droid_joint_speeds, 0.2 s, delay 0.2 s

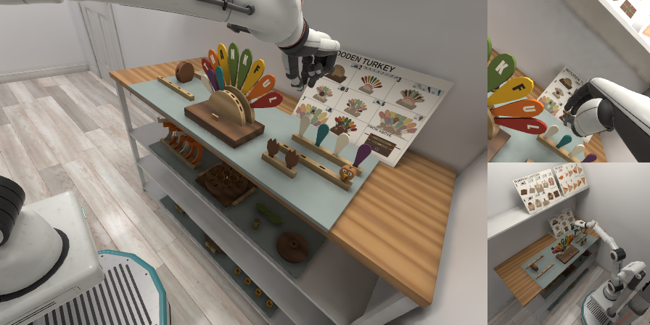R joints 18 12 82 30 42 -64, 777 -104 1078, 39 3 -92, 90 20 38, 11, tips 23 70 171, 30 103 178, 6 102 178, -14 57 94, -31 56 85. Torso joints 335. Base. Camera 253 -458 1297, 54 54 -65, 77 -62 12

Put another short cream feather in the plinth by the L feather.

[0.04, 0.28, -0.06, 0.43, -0.05, -0.44, 0.92, 0.000, 0.000, 0.000, 0.000, 0.000, 0.000, 0.000, 0.000, 0.000, 0.000, 0.000, 0.000, 0.000, 0.000, 0.000, 0.000, 0.000, 0.000, 0.00]
